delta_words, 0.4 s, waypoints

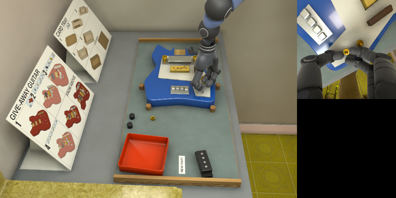R 192 850 1014, 1 100 0, 70 0 72, 6, tips 0 -18 159, 15 15 161, -15 7 157. Base. Camera 911, -3 67 74, 100 5 0

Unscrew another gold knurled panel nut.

R left 4 near 2 cw 36 open 11t500497500i500505500m500510502 B500500500
